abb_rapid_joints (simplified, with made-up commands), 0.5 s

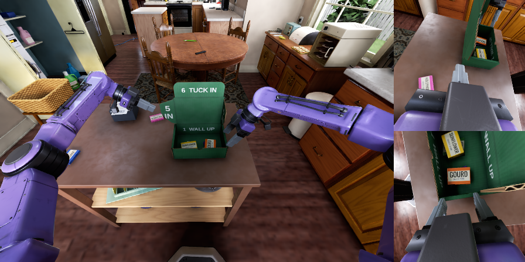R joints 115 39 58 88 -25 -72 -42, 553 -122 883, -2 45 -89, 100 6 0, 66. L joints 85 38 106 45 -15 -104 -46, 656 221 952, 4 -82 -57, -100 -6 1, 0. Torso joints 635. Base. Head 2 46. Camera 126 2 1353, 70 2 -71, 3 -100 0
T_ROB_R: MoveAbsJ [115.2,38.8,57.7,87.7,-25.2,-71.7,-41.8], v10, fine, tool0;
T_ROB_R: g_MoveTo 66.0;
T_ROB_L: MoveAbsJ [85.0,37.6,106.4,45.4,-15.4,-104.2,-45.5], v10, fine, tool0;
T_ROB_L: g_MoveTo 0.0;
Set_torso [634.6];
Set_base [0.0,0.0,0.0];
Set_head [1.7,45.8];

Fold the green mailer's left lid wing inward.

T_ROB_R: MoveAbsJ [114.2,37.5,57.0,87.3,-26.3,-70.8,-41.7], v20, fine, tool0;
T_ROB_R: g_MoveTo 66.2;
T_ROB_L: MoveAbsJ [83.4,37.3,107.2,51.6,-19.4,-98.1,-44.6], v80, fine, tool0;
Set_torso [630.8];
Set_base [-0.1,0.0,0.0];
